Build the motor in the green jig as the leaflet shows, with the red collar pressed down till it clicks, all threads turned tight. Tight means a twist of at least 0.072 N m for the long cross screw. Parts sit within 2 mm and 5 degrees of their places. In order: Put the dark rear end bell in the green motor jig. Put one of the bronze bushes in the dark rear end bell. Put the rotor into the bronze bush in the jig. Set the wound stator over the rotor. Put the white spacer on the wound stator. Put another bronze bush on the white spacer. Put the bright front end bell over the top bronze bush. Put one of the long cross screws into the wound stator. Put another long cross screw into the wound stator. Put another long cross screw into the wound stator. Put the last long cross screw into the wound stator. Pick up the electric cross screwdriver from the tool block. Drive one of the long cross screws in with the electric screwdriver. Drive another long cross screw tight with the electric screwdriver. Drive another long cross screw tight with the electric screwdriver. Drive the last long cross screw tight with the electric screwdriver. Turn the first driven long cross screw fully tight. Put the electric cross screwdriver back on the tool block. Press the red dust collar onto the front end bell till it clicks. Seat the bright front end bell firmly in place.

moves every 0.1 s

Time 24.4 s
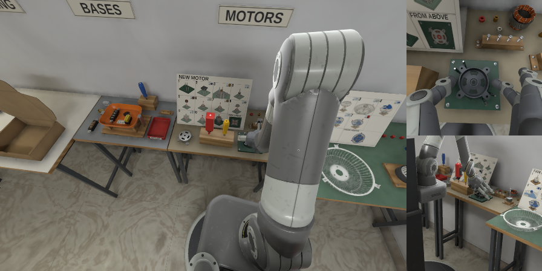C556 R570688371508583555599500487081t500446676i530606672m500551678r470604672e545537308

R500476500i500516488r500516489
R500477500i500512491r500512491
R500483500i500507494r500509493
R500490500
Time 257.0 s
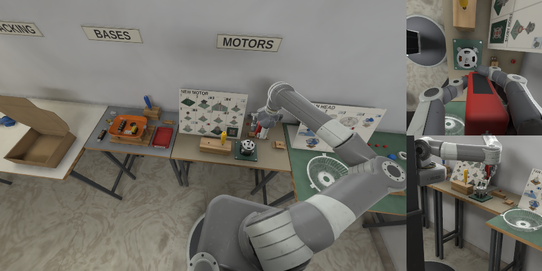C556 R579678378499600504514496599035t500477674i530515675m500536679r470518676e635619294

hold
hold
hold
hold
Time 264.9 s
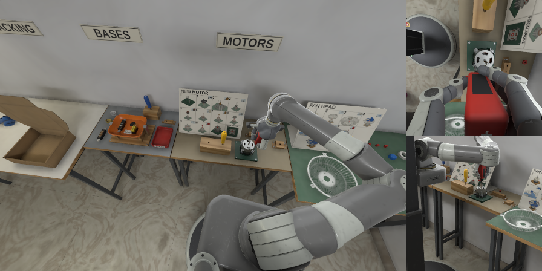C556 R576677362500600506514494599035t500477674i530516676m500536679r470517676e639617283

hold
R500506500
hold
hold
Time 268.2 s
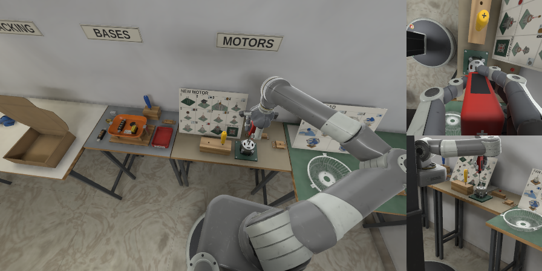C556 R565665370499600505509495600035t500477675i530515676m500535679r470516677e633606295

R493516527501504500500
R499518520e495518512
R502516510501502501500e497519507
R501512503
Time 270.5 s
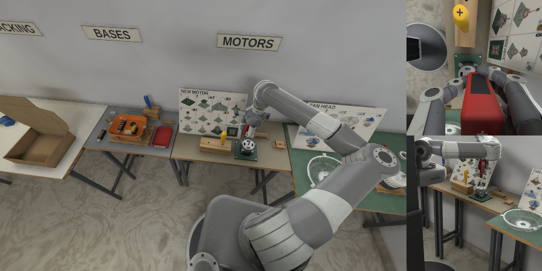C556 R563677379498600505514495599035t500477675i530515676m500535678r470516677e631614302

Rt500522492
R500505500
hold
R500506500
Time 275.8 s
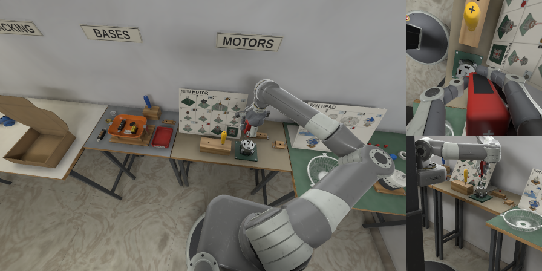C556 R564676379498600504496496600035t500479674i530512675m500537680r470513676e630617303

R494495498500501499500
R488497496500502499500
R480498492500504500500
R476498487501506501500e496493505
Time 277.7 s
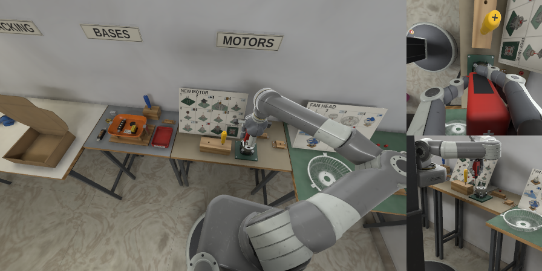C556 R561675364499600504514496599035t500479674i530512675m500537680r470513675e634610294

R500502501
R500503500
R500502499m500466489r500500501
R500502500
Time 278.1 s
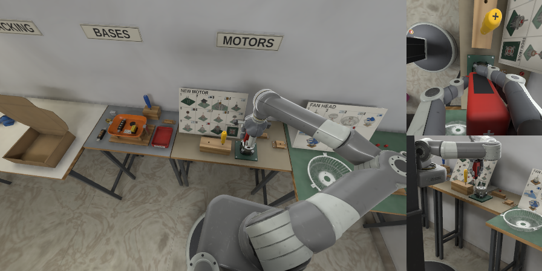C556 R561676364499600504514496599035t500479674i530512675m500537679r470513676e634611294

R500503500
R500504500
R500504499t500521491i500500501
hold
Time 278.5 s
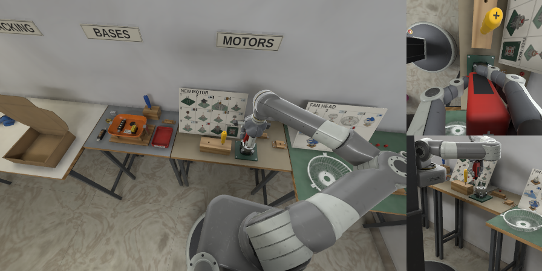C556 R561677364499600505514495599035t500479674i530512675m500537679r470513676e635612294

R500504500
hold
hold
hold
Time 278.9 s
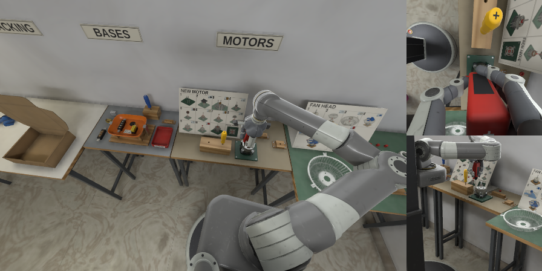C556 R561677364499600505514495599035t500479674i530512676m500537679r470513676e635612294

R500504500
hold
hold
R500505500
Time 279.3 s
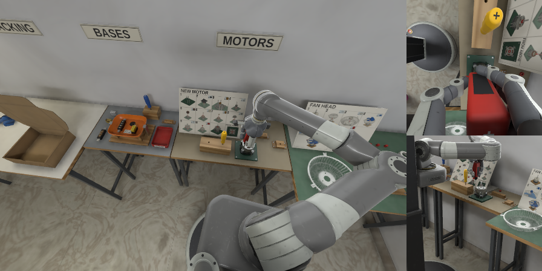C556 R561677364499600505513495599035t500479674i530512676m500537679r470513676e635612294

hold
hold
hold
hold
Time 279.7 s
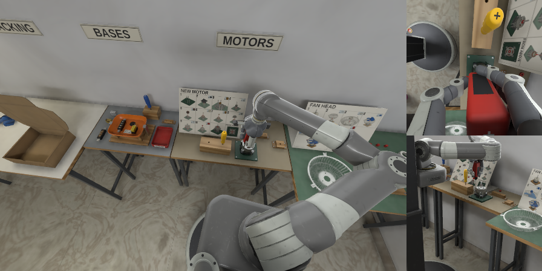C556 R561677364499600505512495599035t500479674i530511676m500537679r470514676e635612295

hold
hold
hold
hold
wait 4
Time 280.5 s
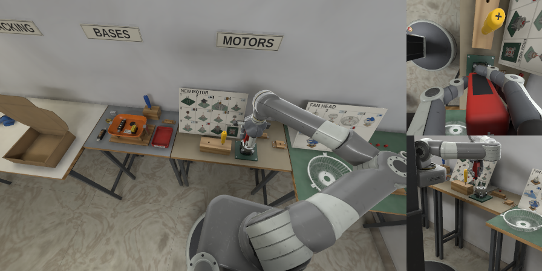C556 R561677364499600505511495599035t500479674i530511675m500537679r470514676e634612295

hold
R501505501500498501500
R501504501500492501500e501514499
R501502501499491500500t500520492i500501500m500465489
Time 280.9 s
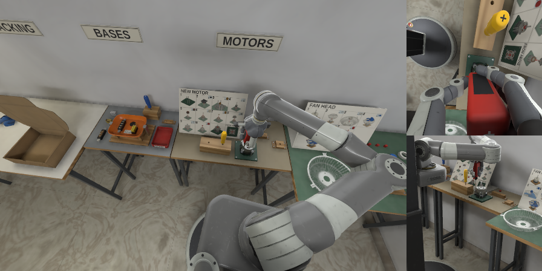C556 R561678364498600505502495600035t500479674i530512676m500537679r470513676e635616294

R501501501499493500500
R500499500500496500500
R500496500
R500494500
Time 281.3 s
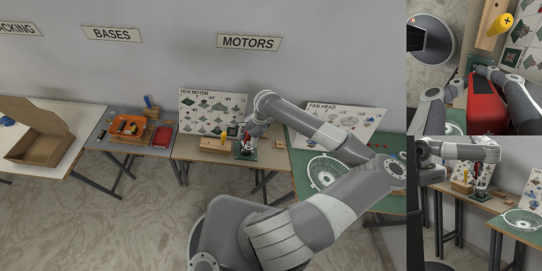C556 R561677364498600504496496600035t500478675i530512676m500537679r470513676e635616294

R499492499
R495494497
R489497493500501500500
R478498488500503500500e496495508
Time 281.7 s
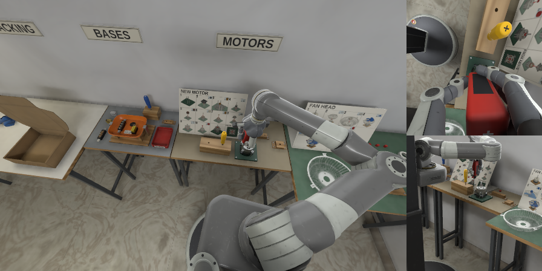C556 R559676363498600504497496600035t500478675i530512676m500537679r470513676e634614295

R469497482500504500500
R460497478500505500500
R455497477500505500500e484481524
R455497485500505500500e480484529
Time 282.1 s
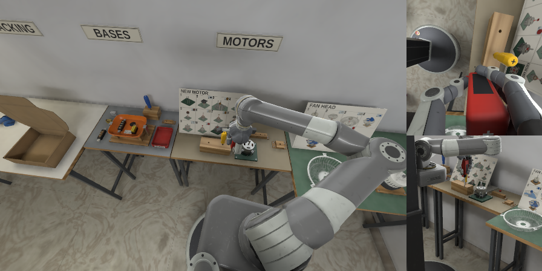C556 R540674353499600505505495600035t500478675i530512676m500537679r470513676e629607303

R458497496500506500500e476485532
R461497512500506501500e472488534
R463496526500505501500r500502500e467492536
R465496536500505500500e466495535
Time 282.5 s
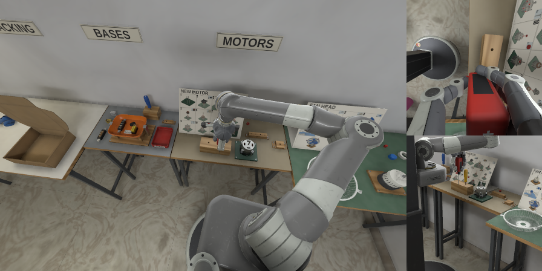C556 R522673360499600504514496599035t500478675i530512676m500537679r470513676e617601318

R468497539501506500500e465498532
R472498535501505501500
R477499529501504501500
R486501519
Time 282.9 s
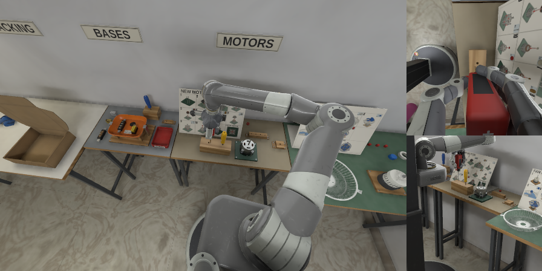C556 R511673374500600504521496598035t500478675i530512676m500537679r470513676e602600331

R493501511501501500500
R497500505
hold
R501499500
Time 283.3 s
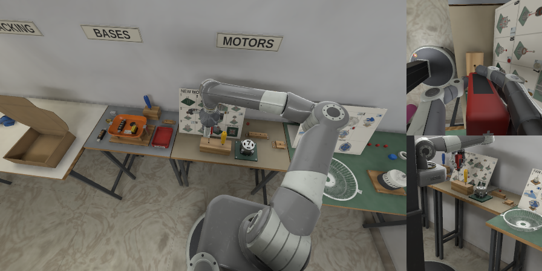C556 R509674376500600505522495598035t500478675i530512676m500537679r470513676e600600333

hold
hold
hold
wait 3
R500500500500500501500
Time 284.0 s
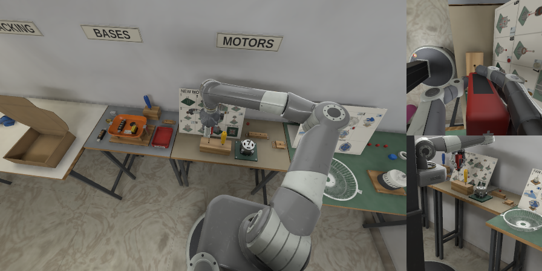C556 R510674376500600505522495598035t500478675i530512676m500537679r470513676e600600332

R500501500
R501502500
R501504499
R500507499
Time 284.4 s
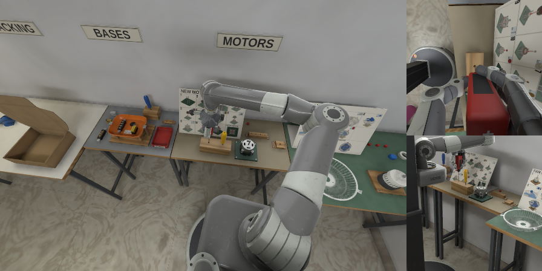C556 R510676376499600505522495597035t500478675i530512676m500537679r470513676e601602332

R500510500e502512501
R500515500
R500519500
R500521499
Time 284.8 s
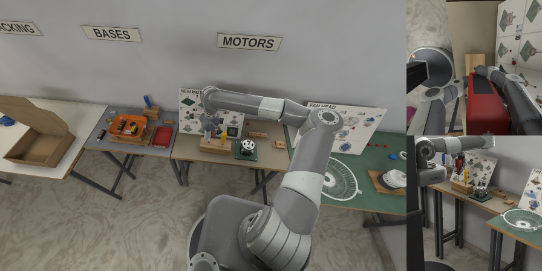C556 R510683377499600505522496598035t500478675i530512676m500537679r470513676e601607333

R500522499
R500519500e502515500
R500513500e501513500
R500507499
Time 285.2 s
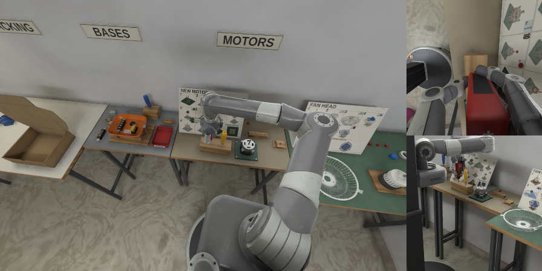C556 R510690376499600505522496598035t500478675i530512676m500537679r470513676e601612333

R500503500
hold
hold
hold
R500500499t500515495m500477493
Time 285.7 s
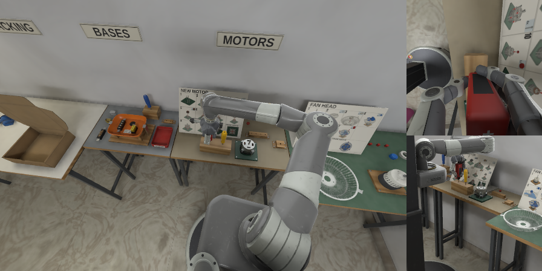C556 R510690377499600505522495598035t500478675i530512676m500537679r470513676e601613333

Rt500505498m500491498r500501500
Rt500499500i500501500m500501500
Rt500498500i500502500m500501500r500502500
Rt500497500i500504500m500502500r500504500
Rt500496500i500505500m500503500r500505500
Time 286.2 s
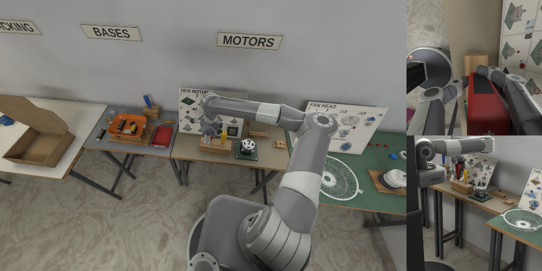C556 R510691376499600505522495598041t500476675i530513675m500540679r470514676e601613334

Rt500486500i500517501m500510499r500517501
R500499501t500484501i500530502m500513498r500522502
Ri500531502m500512498r500527502
Rt500492501i500526501r500527501
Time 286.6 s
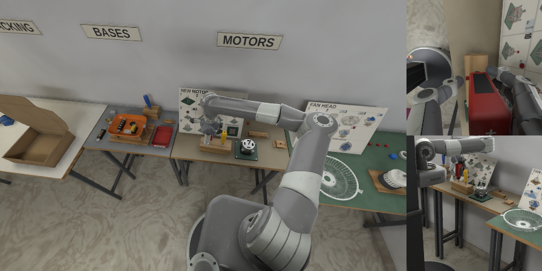C556 R510690377499600505522495598067t500462676i530538677m500552678r470534677e601613334

Ri500507501m500499500r500513501
R500498499i500495500m500493500r500499500
R500496499i500491501m500490501r500492501
R500491500m500491500r500493500
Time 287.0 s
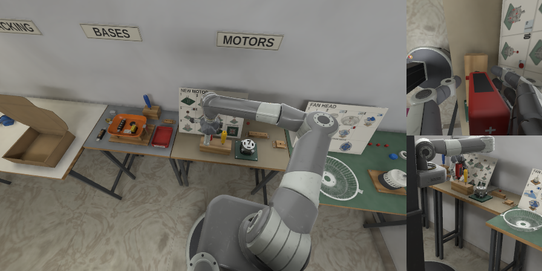C556 R510690376499600505522495598068t500459676i530544678m500550678r470545678e601612333

R501485500i500497500m500492500
R501476500m500494500e501485498
R500469500m500496500e501480497
R500463500e499476497
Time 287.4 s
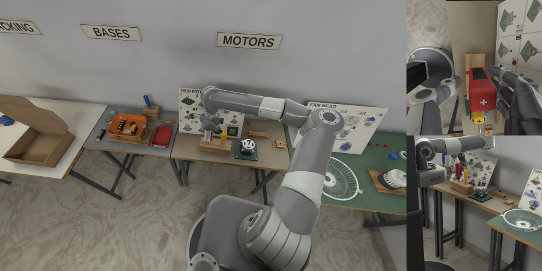C556 R510680377499600505522495597059t500459676i530540678m500541678r470540678e601605333

R500459500e498472496
R500461500e498472495
R500467499e498477495
R499477500e498485497
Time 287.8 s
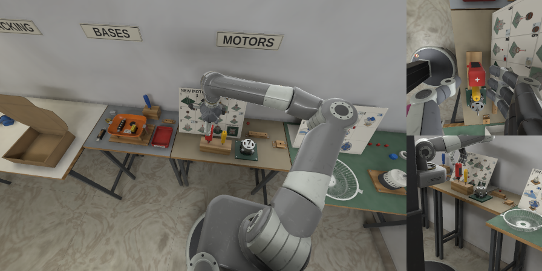C556 R510663376499600505522495597058t500459676i530540678m500540678r470540678e600594330

R500486500
R500493500
hold
hold
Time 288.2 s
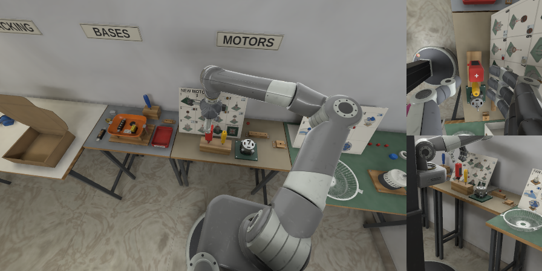C556 R510659376499600505522495597058t500459676i530540678m500540678r470540678e600591330

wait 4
Rt500504501i500499501m500498501r500498501
Rt500526504i500492504m500492504r500492504
Rt500553500i500482510m500482510r500482510
Rt500573487i500475509m500475509r500476510
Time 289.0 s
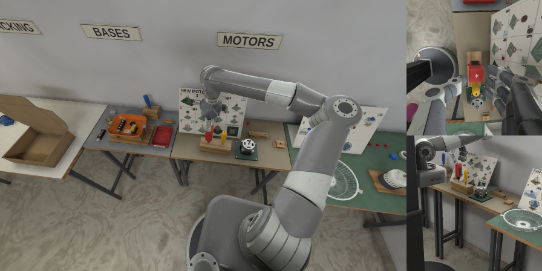C556 R510659376499600505522495598032t500479680i530534684m500534684r470534683e600591330

Rt500568477i500478505m500478505r500478505
R500500500
Ri500492500m500480498
Rt500523483i500496499m500485499r500497499
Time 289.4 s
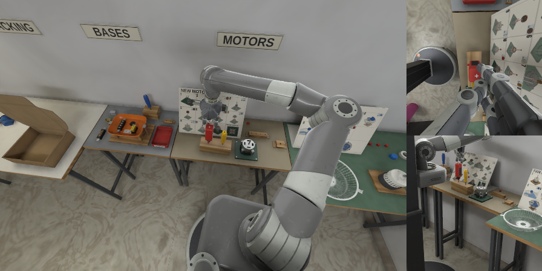C556 R510659376499600505522495598000t500522675i530513689m500537691r470513689e600591330

Rt500510491i500493491m500471488r500487489
Rt500493497i500495472m500470469r500495472
Rt500482500i500502453m500473450r500504453
Rt500478502i500512455m500483449r500512460
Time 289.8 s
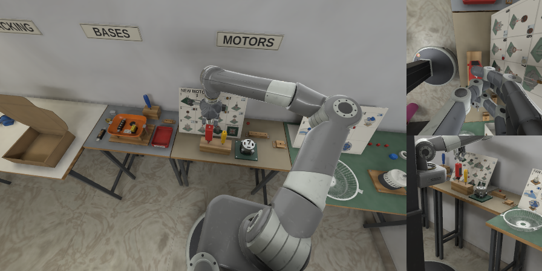C556 R510659376499600505522495598000t500523668i530502660m500536676r470501659e600591330

Rt500479505i500511476m500478458r500511478
Rt500488503i500507494m500487474r500507494
Rt500491502i500503497m500499493r500505496
Rm500500497r500503496
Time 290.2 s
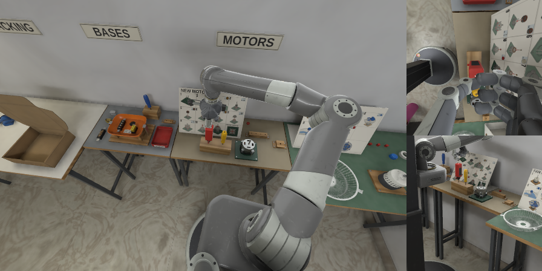C556 R510659376499600505522495598000t500504672i530513636m500517636r470512637e600591330

R501499500500501501500t500495503r500501496
R503497501500503502500t500498502i500501499
R510496503500506503500t500500501m500499499
R519498506500509504500m500499499
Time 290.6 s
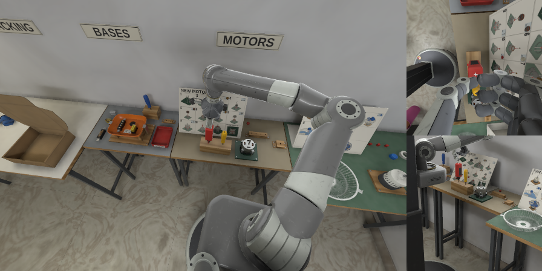C556 R512658377497600505527496596000t500498675i530514632m500517633r470514632e602591328

R527503510501512506500t500501500m500499499e526513484
R535509513501515508500t500501500m500499500e533522479
R540513514501516509500m500499500e534524475
R542515515501516508500t500501501m500498500e533526473
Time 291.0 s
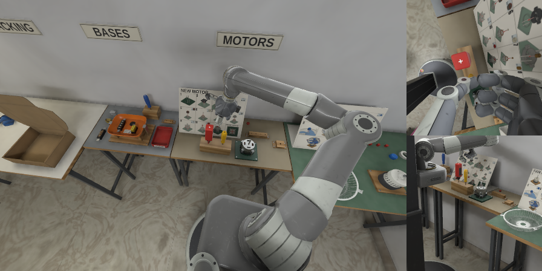C556 R526662382487599508547499588000t500499675i530514632m500515633r470514632e615599319

R542515515501516508500
R542516515502516508500t500501500
R541516516502516507500e524526472
R540515517502515507500e518527477
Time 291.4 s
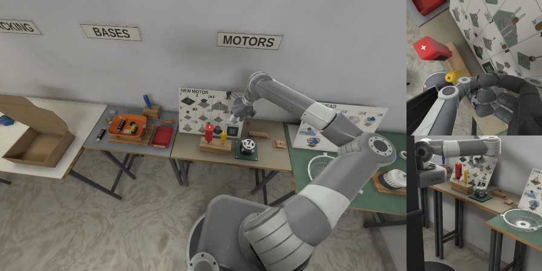C556 R544668389478596515567504574000t500500676i530514632m500514633r470514632e627610307

R538515520503515507500e516526477
R537516522505516507500
R536516523505516506500
R535515524505516506500e507525484
